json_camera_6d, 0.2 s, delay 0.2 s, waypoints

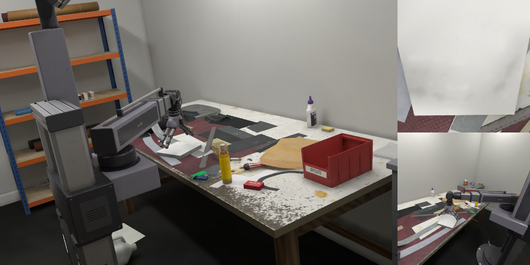R -110 52 2069, 9 94 32, 62 -31 72, 126, tips 19 -101 127, 18 101 129, -18 102 129, -18 -102 129. Camera 667, -14 -95 -28
{"arm": {"position": [-0.110, 0.052, 2.069], "rotation": [-0.780, -0.132, 0.612, 0.619, -0.308, 0.723], "gripper": 0.126, "thumb": [0.019, -0.101, 0.127], "index": [0.018, 0.101, 0.129], "middle": [-0.018, 0.102, 0.129], "ring": [-0.018, -0.102, 0.129]}}

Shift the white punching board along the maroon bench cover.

{"arm": {"position": [-0.108, 0.053, 2.070], "rotation": [-0.773, -0.079, 0.630, 0.620, -0.305, 0.723], "gripper": 0.126, "thumb": [0.018, -0.100, 0.128], "index": [0.018, 0.103, 0.129], "middle": [-0.018, 0.102, 0.129], "ring": [-0.018, -0.102, 0.129]}}
